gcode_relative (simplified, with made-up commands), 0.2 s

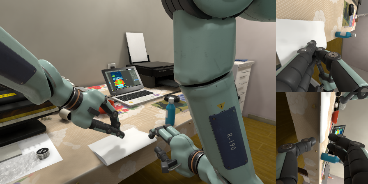R 503 -117 24, 88 -38 -27, 26 -7 96, 32, tips 0 -28 177, 15 27 178, -15 26 178. L 610 -34 94, -13 -76 -64, -10 -63 77, 0, tips 0 -21 174, 15 -26 191, -15 -26 191. Camera 238 325 362, 60 -75 -29, -78 -63 1

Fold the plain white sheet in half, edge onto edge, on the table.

T1 G91 G1 X10.6 Y-2.5 Z-8.6 A-1.6 B-3.1 C-2.4 S32.4
T2 G91 G1 X-0.4 Y-2.3 Z-24.6
